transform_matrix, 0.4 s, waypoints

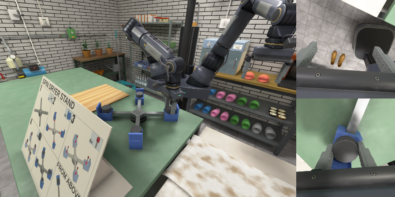R 467 42 878, 0 0 -100, -66 -75 0, 45. L 359 384 1068, 0 0 -100, 0 -100 0, 110. Base. Camera 1032 157 1250, -81 -34 -48, -39 92 2
right matrix: 0.751 -0.661 0.003 0.467 -0.661 -0.751 0.000 0.042 0.002 -0.002 -1.000 0.878; gripper: 0.045
left matrix: 1.000 0.000 0.000 0.359 0.000 -1.000 0.000 0.384 0.000 0.000 -1.000 1.068; gripper: 0.110
base: 0.000 0.000 0.000

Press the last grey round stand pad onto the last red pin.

right matrix: 0.750 -0.661 0.000 0.467 -0.661 -0.750 0.009 0.042 -0.006 -0.007 -1.000 0.883; gripper: 0.035
left matrix: 1.000 0.000 -0.001 0.361 0.000 -1.000 0.000 0.384 -0.001 0.000 -1.000 1.067
